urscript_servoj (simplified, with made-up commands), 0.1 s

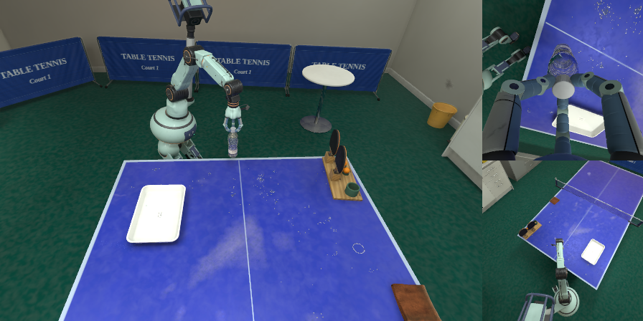R joints 21 22 78 4 72 42, 498 -187 320, 0 1 -100, 44 -90 0, 25, tips 0 -19 146, 18 10 146, -18 10 146. Torso joints 253. Base. Camera 1092 -1328 1178, -32 69 -65, 89 45 3
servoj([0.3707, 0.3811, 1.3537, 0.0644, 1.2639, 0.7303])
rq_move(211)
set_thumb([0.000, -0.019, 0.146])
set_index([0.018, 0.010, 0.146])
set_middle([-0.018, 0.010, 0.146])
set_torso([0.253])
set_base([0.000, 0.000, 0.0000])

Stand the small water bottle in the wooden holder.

servoj([0.3686, 0.3798, 1.3540, 0.0631, 1.2646, 0.7328])
rq_move(238)
set_thumb([0.001, -0.003, 0.137])
set_index([-0.005, -0.004, 0.131])
set_middle([0.002, -0.002, 0.134])
set_base([0.006, 0.004, 0.0000])
